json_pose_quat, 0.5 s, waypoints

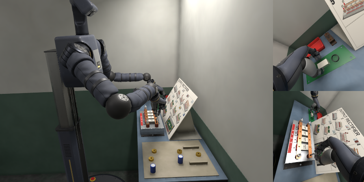R 452 -40 986, 1 3 -100, 47 88 3, 4, tips 15 37 124, 24 57 126, 6 56 125, -10 42 56, -22 42 51. L 515 434 897, 0 0 -100, -100 -3 0, 36, tips 15 -21 125, 24 -73 125, 6 -73 125, -10 -40 66, -22 -39 60. Base. Camera 369 -1039 1475, -3 95 -32, 100 2 -4
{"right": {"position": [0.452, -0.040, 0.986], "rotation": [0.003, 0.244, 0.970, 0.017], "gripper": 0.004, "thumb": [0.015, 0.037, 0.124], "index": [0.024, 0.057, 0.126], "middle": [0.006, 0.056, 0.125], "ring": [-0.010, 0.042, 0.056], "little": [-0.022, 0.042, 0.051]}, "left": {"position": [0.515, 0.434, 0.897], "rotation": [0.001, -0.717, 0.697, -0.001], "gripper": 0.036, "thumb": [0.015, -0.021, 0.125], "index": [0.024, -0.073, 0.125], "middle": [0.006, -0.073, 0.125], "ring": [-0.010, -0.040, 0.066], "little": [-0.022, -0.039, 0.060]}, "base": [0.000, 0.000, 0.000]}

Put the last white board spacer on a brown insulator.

{"right": {"position": [0.452, -0.034, 0.984], "rotation": [0.003, 0.243, 0.970, 0.019], "gripper": 0.000, "thumb": [0.016, 0.047, 0.121], "index": [0.023, 0.050, 0.123], "middle": [0.006, 0.052, 0.123], "little": [-0.021, 0.041, 0.052]}, "left": {"position": [0.515, 0.433, 0.898], "rotation": [-0.002, -0.717, 0.697, -0.003], "index": [0.024, -0.073, 0.126], "middle": [0.006, -0.072, 0.125], "ring": [-0.010, -0.041, 0.065], "little": [-0.021, -0.039, 0.059]}}
